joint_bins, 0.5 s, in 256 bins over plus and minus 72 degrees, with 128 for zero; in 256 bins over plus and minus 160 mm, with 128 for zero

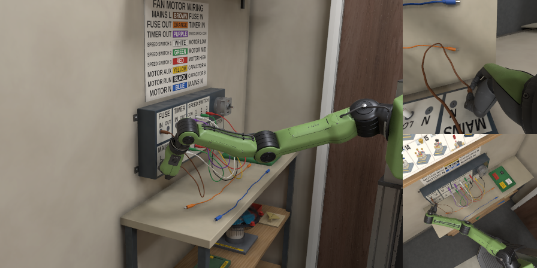R joints 47 54 51 -94 -88, 394 -745 159, -48 -82 -31, 42 9 -90, 0, tips 17 36 106, 19 58 107, 7 45 63, -10 43 56. Torso joints 667. Base. Camera 1462 177 647, -78 -57 -25, -59 81 2

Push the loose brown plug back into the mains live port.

130 128 125 131 127 0 128 128 128 128 128 128 128 128 128 128 128 128 128 128 128 128
